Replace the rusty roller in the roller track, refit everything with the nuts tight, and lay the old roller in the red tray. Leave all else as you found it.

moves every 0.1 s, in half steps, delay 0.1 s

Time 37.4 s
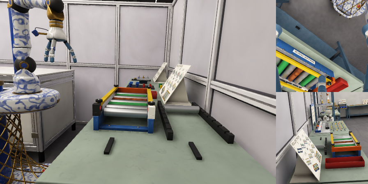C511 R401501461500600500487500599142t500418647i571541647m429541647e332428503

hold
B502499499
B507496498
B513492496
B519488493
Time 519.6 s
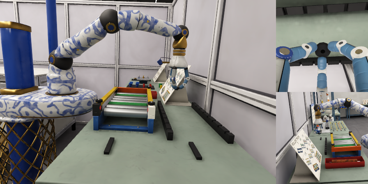C511 R549527457501600500554500584024t500481646i518510646m482510646e470459438

R420496565499420502500i493496497m506497498
R418502568499418502500t500504498i495497497m505498498e464468483
R419504567501420503500t500503499i495497498m504498499
R417504566501418503500i496497498m504499499
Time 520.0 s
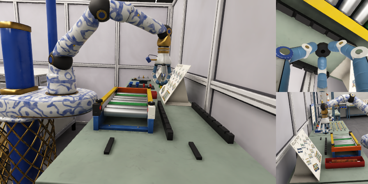C511 R531526471501600499497501600024t500482646i518511646m482511646e461448435

R419504567501418503500i494496497m505498498
R418504568501418503500e485490490
R419504567500418500500i495497498e489496491
R419506567500418500500i495498498m504498498e493498495
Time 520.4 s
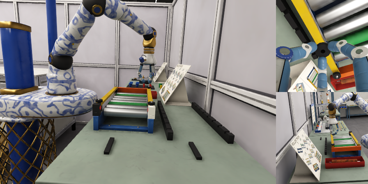C511 R513527485501600499439501580024t500481646i518510646m482511646e455444433

R419504567501420503500e501502498
R419504567501420503500m503498499e506504500
R419504567501420503500e513508505
R417504566502418501500e520512510
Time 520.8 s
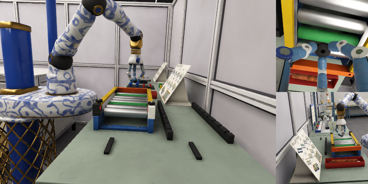C511 R496527500501600499405501530025t500481646i518511646m482511646e454443433

R418504568502418501500e524514516
R419504567501420503500e529516525
R420504565499422502500e533518531
R427504559500428500500i496497499m504499499
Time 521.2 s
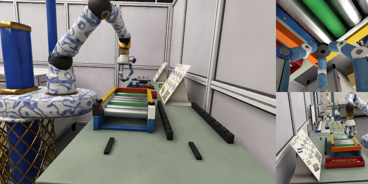C511 R478528515500600499405500470025t500481646i518511646m482511646e459446437

R439502549502440501500t500502499
R457502537501456503500
R477500519501476503500i497498499m503499499
R493500506t500501499i498499499m502499499
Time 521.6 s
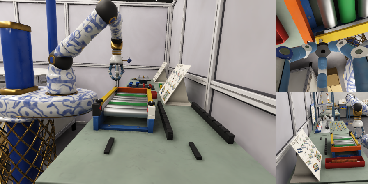C511 R467529524500600499425500434025t500481646i519511647m482511646e465448445

Rm501500499
Ri498500499
R500502500t500503499i495498497m504498498
R500510500t500506498i491495496m508495497
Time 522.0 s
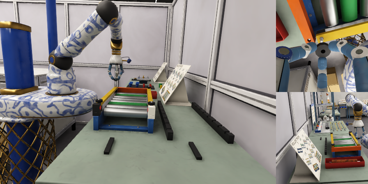C511 R466529525500600500426500433026t500481646i519511647m482512646e465449445

R501518503t500509496i487492493m512493494
R500520504t500509496i487492494m513493494
R500518504i488493494m511494495
R502516501t500507497i488494495
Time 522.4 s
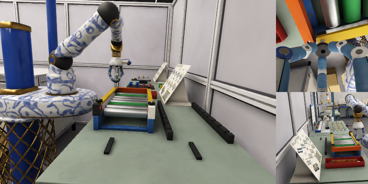C511 R466533525500600500425500433023t500482645i518510646m483510645e466449446

R500512500i489494495m510495496
R500512500
R500512500i490495495m509496496
R500514500t500506497
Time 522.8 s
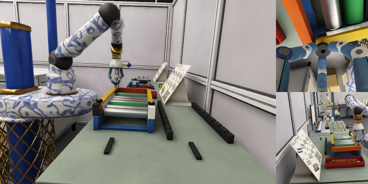C511 R466536525500600500425500433023t500482645i518510646m483511646e467450447

R500514500t500506498i491495496m508496497
Ri490495496
R500502500m508496496
Ri491496496
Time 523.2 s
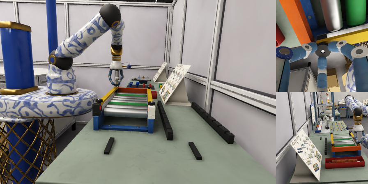C511 R466538525500600500425500433023t500481646i518510646m483510646e468451448

Rt500506497i492496497m507497497
R500502500500508500500t500505498i494497498m505498498
R500502500500546500500t500504498
R500500500500588500500t500505498e474464511
R498500499502608501500i493497498
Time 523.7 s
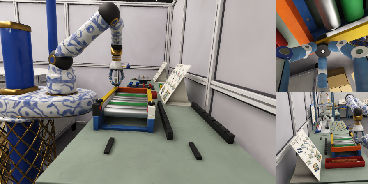C511 R467538525500600500412500453024t500481646i519510646m483511646e467449449

R498502499502610501500i491497497m506497498
R498502499499610502500t500506497
R497500501499610502500i492498497
R499500502500610500500m505498498e458462528
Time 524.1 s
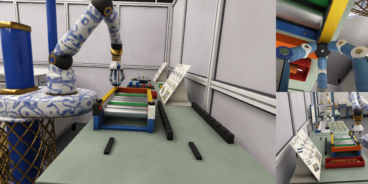C511 R467538525500600500406500534024t500481646i518510646m483510646e458439453

R497502501502610501500t500507497i491498497m506498498
R497502501502610501500t500509496i490497496m507497497
R499500502499610502500t500510496i489497496m509496496
R499502502499612502500i488496496
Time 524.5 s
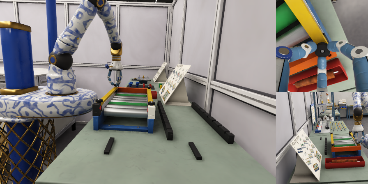C511 R467538525500600500464500593024t500481646i518510646m483510646e448431459

R499502502500610500500t500511496m510496496e465478529
R499500502500610500500i488496495
R499502502502610501500t500510495i489496495
R499502502502608501500t500508496i491497496m508498497
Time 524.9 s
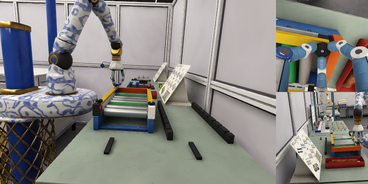C511 R466538525500600500545500589023t500481646i518510646m483510646e440426466

R501502503500610500500t500507497i493498498m506499498
R501502503499610502500
R501502503500610500500t500509497i491496497m508497497
R502502501500610500500t500509496i490496496e488496513
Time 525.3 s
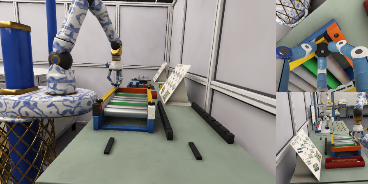C511 R466538525500600500597500525024t500481646i518510646m483510646e434423472

R502502501500610500500i491496496
R502502501502612501500t500507496i492497497m507498497
R502502501500610500500t500507497i493498498m506499498
R503502499499610502500
